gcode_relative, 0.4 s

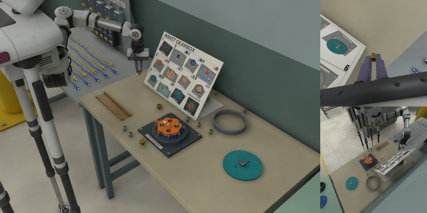R 700 41 80, 0 1 -100, -77 63 0, 11. Base. Camera -139 -1209 998, 49 62 -62, 78 -63 -2

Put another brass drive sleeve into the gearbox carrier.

G91 G1 X-40.6 Y-81.7 Z4.4 A-0.2 B-0.2 C-12.8 S0.0
